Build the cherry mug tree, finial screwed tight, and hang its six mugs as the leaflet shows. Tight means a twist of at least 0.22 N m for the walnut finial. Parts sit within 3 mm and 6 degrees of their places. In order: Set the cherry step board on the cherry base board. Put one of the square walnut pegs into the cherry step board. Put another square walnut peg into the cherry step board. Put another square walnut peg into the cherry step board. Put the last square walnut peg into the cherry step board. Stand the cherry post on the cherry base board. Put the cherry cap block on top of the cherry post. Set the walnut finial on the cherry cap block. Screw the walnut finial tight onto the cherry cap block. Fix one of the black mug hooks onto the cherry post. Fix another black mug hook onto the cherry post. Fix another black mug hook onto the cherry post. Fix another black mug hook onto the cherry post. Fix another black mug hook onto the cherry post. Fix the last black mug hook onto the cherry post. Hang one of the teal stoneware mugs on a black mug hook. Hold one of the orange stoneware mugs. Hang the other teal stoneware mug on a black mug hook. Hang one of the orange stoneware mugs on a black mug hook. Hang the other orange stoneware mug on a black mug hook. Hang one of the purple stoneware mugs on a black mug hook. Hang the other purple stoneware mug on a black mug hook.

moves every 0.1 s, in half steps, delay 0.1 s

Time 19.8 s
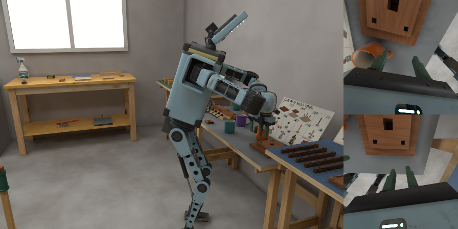C517 R638651612500600500559500420027e600584548 L635655650501600499405501469066e645585726

R511496537500490500500 L410474558
L414476556
R500500500 L429480547e498498523
L448486535
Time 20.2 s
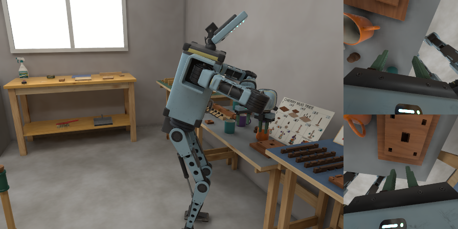C517 R640651619500600499564500424027e602584552 L616650663501600499405500469066e645585734

L474492519
L490498507
hold
hold
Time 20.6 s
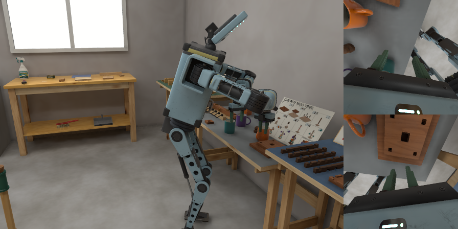C517 R640651619500600500564500423027e602584552 L611648666500600499405500469066e644585735

hold
B499502502
B497505506
B495509512
B493512517
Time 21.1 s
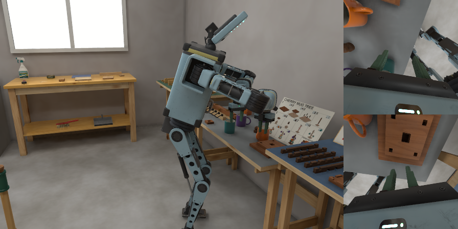C517 R640651621500600500565500424027e604584555 L611648668500600500405500468066e642585739

B491516521
L500500500 B489519525
B488522529
B486525533
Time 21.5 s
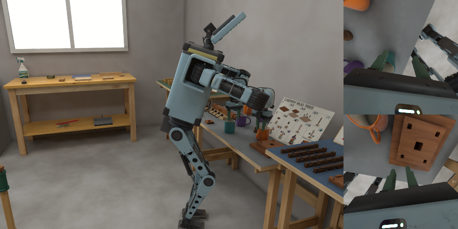C517 R640651636500600500570500429027e609584569 L608648681500600500408500461066e633585755

B484528537
B483530541
B481531543
B480533545
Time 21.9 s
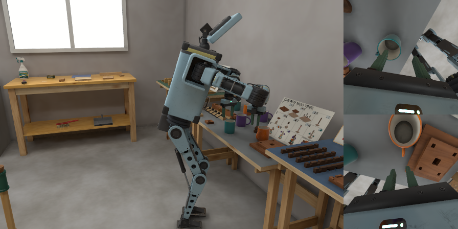C517 R638651662500600500578500438027e615584592 L600648702500600500413500451066e617585780

B479535547
B479536549
B478537550
B478537551
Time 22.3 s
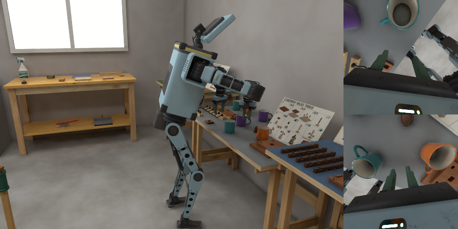C517 R631651692500600500587500450027e619584620 L588648727500600500421500438066e592585807

B478537550
B478537550
B478536549
B479535548
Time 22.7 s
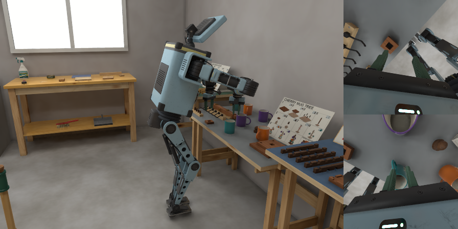C517 R619651724500600500593500464027e618584650 L571648751501600500432500427066e563585830

B480533545
B481532543
B483530540
B484528537
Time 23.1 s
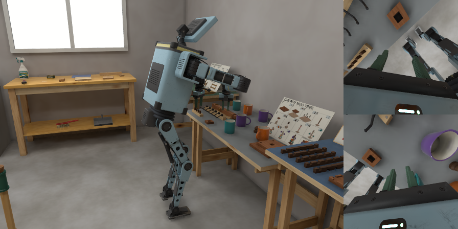C517 R604651749500600500597500477027e613584676 L552648770501600500442500418066e535585847

B486525534
B487522530
B489519526
B491516521
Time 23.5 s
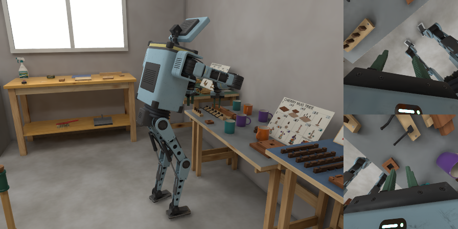C517 R591651766500600500599500487027e608584693 L538648782501600500451500413066e514585856

B493512517
B495509512
B498505507
hold
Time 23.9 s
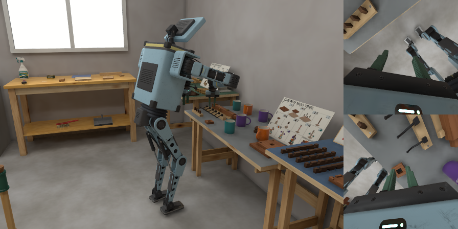C517 R584651774500600500600500492027e605584700 L530648787501600500455500411066e505585859

hold
hold
hold
hold
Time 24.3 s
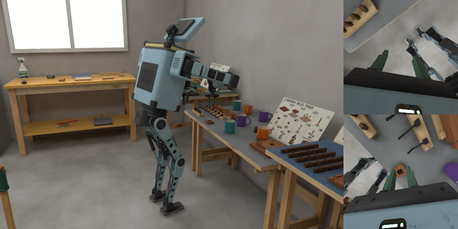C517 R585651774500600500600500492027e606584700 L531648787501600500455500411066e505585859

hold
hold
R490504520500494500500
R476508547500486500500
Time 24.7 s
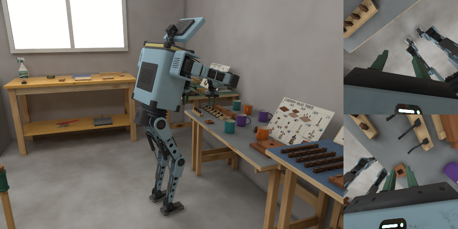C517 R584651775500600500600500492027e605585702 L531648787501600500455500411066e505585859

R461514572500476500500
R451518587500470500500
R446520592500468500500
R447520589502470499500e455506592
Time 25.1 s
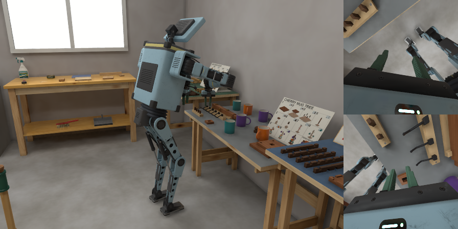C517 R575654791500600499599500511027e598588721 L530648787501600500455500411066e505585859

R453522579503474501500
R464526568503478501500
R478540542500486500500
R492544515
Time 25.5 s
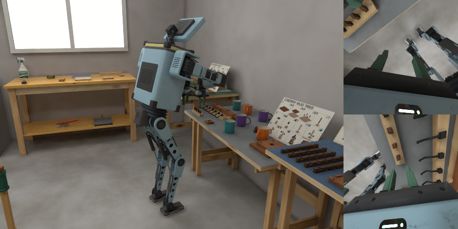C517 R566660807500600500596501530027e588590735 L530648787501600500455500411066e505585859

R498530501
R502510499502500499500
hold
hold
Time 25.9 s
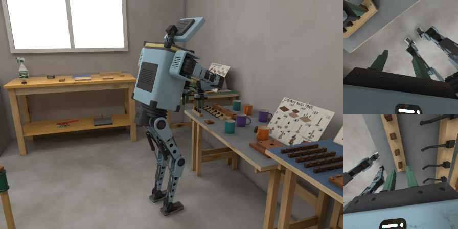C517 R565665808500600500595500531027e587592736 L530648787501600500455500411066e505585859

hold
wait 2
R499522503
R499542503
R498540501
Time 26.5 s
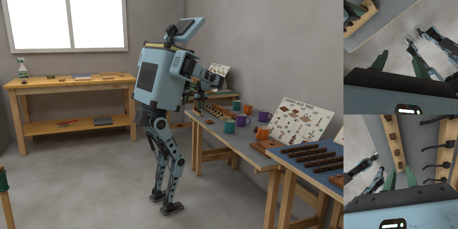C517 R565668808500600500595500531027e585595736 L530648787501600500455500411066e505585859

R499526503
hold
R500504500
hold
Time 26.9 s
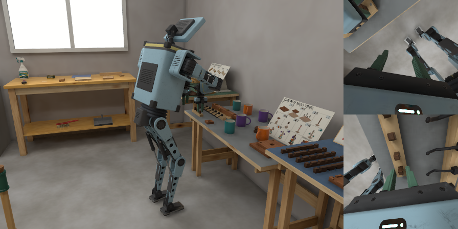C517 R565673808500600500595500531027e584596736 L530648787501600500455500411066e505585859

R500500500500500500473
R500500500
hold
hold
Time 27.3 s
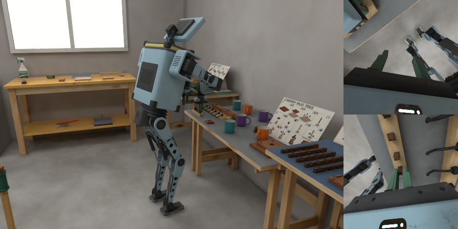C517 R565673808500600500595500531011e584596736 L530648787501600500455500411066e505585859

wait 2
R500486500
R500472500
R500456500e517474499
R503450496500502500500e522470494
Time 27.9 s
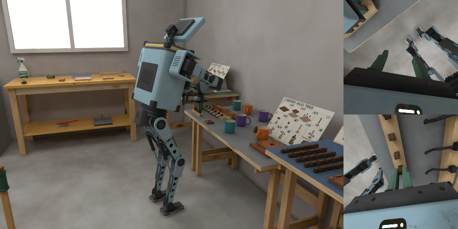C517 R565669808500600500595500531011e586593736 L530648787501600500455500411066e505585859

R514460478500506500500e529478477
R527476454500512500500
R544480429500518500500
R556476407499524503500
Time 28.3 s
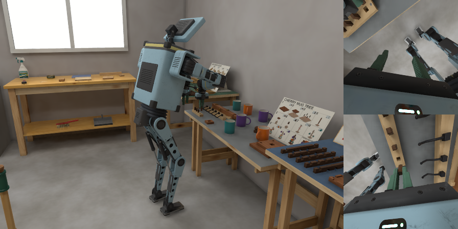C517 R569661802501600501597499524011e595590726 L530648787501600500455500411066e505585859

R561472399499528503500
R561472396498528501500e545476393
R560474397498526501500e537472392
R561474399500526500500
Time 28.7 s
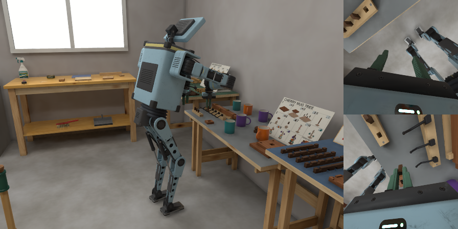C517 R583655779500600501600500504011e605585702 L530648787501600500455500411066e505585859

R562474398498528501500
R562472398498528501500
R561474399498526501500
R561474399499526498500e493466395
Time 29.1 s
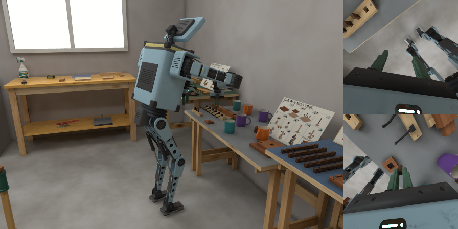C517 R596649756499600500599501483011e607580677 L530648787501600500455500411066e505585859

R561474399499528498500e485462399
R561476399500528500500e478466402
R562478398498526501500
R562478398498526501500
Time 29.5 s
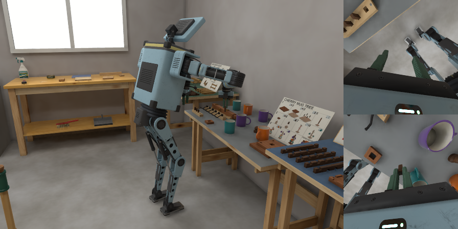C517 R610644734500600500593500463011e602573655 L530649787501600500455500411066e505585859

R563478399500526500500
R561480399500528500500
R562482398500528500500
R561486396500526500500
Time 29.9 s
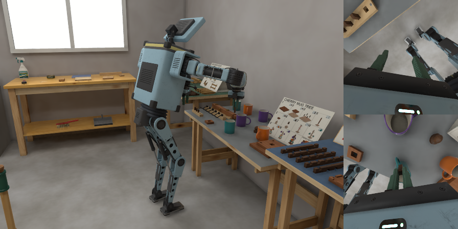C517 R623639711500600501583501444011e593567639 L530648787501600500455500411066e505585859

R564490397498526501500
R564494397497528499500
R562500398499528498500
R562506398500526500500
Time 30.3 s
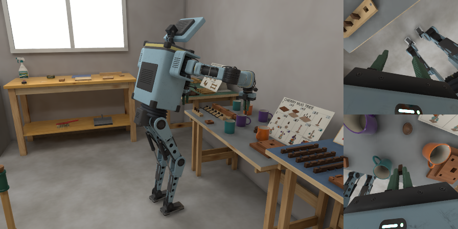C517 R637637688500600500570500428011e586564631 L530648787501600500455500411066e505585859

R562514398500526500500
R562522398499528498500
R561532400499528498500
R560538403500528500500e514508516
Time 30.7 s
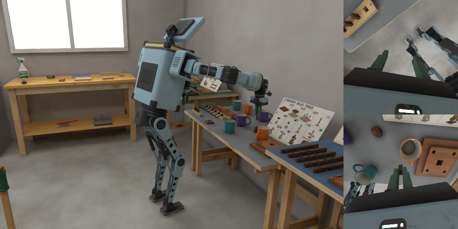C517 R651641665500600501553501415011e586565630 L530648787501600500455500411066e505585859

R558544407500526500500e524514526
R556546412499524498500
R545552426497522499500
R535554444497518499500
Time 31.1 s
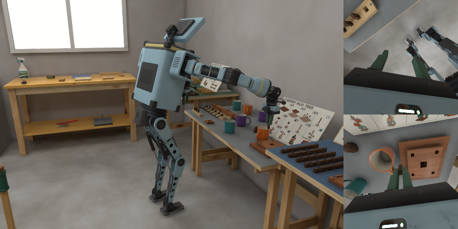C517 R663651645499600501536501407011e592570637 L531648787501600500455500411066e505585859

R522552467
R508548489499502498500
R500532500
hold
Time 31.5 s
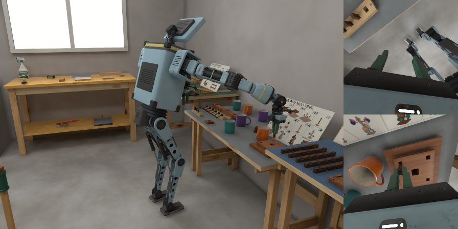C517 R667661639500600500530500405011e595577644 L530648787501600500455500411066e505585859

hold
R501500502
hold
hold
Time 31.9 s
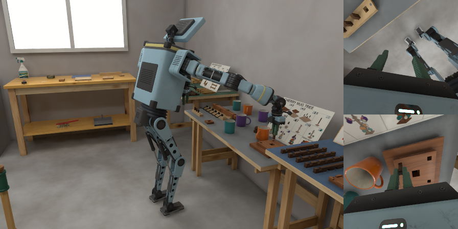C517 R667662639500600500530500405011e595577644 L530648787501600500455500411066e505585859

hold
R498506501
R499512503
R499514503
R500512500
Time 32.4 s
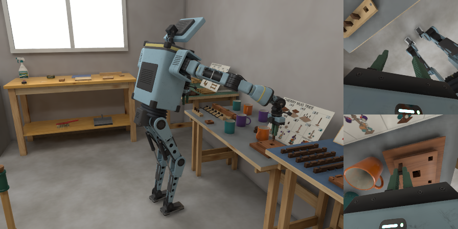C517 R666663639500600500530500405011e595578645 L530648787501600500455500411066e505585859

R500512500
R500512500
R500508500
hold
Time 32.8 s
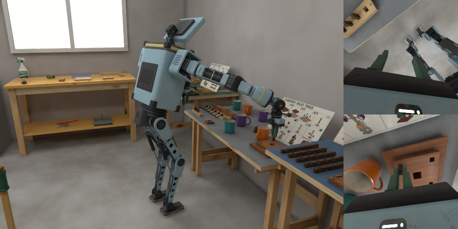C517 R666666639500600500530500405011e596580647 L530648787501600500455500411066e505585859

hold
R500500500
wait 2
R500512500
R500526500
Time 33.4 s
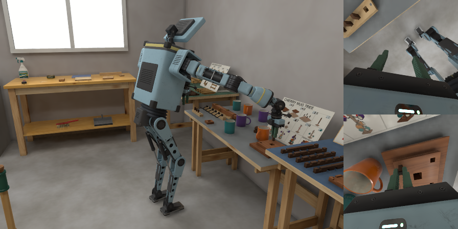C517 R666666639500600500530500405011e596580647 L530648787501600500455500411066e505585859

R500532500
R500530500
R500518500
hold
